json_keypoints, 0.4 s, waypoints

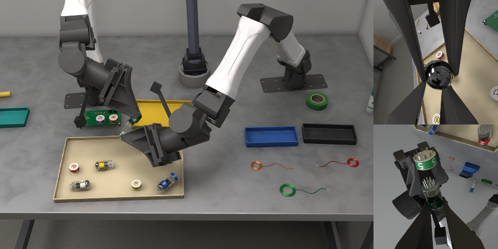R 314 -177 162, 37 85 -37, -84 13 -53, 21. L 341 -200 114, -7 -91 -40, -62 35 -70, 24. Camera 1167 -111 955, -71 5 -70, 9 100 -2
{"right": {"points": [269.7, -279.1, 206.5, 330.9, -179.7, 172.3, 296.9, -174.3, 150.9]}, "left": {"points": [349.3, -90.5, 162.1, 327.9, -192.3, 98.3, 355.1, -207.8, 128.9]}}

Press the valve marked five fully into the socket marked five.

{"right": {"points": [271.7, -278.0, 197.3, 329.7, -178.5, 160.4, 304.1, -174.3, 144.0]}, "left": {"points": [348.9, -90.7, 162.4, 330.9, -194.1, 101.8, 352.0, -206.0, 125.4]}}
